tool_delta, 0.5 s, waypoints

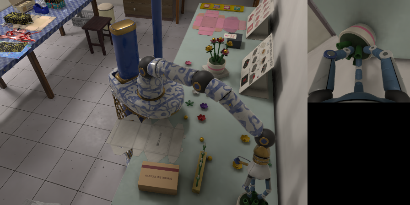R 373 980 431, -8 88 -47, 93 24 29, 27, tips 0 -22 147, 19 11 147, -19 11 147. Base. Camera 1085, -3 70 71, 100 5 0

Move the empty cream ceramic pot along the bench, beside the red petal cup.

R500500500500500500473t500505499i490494500m506496500 B500500500
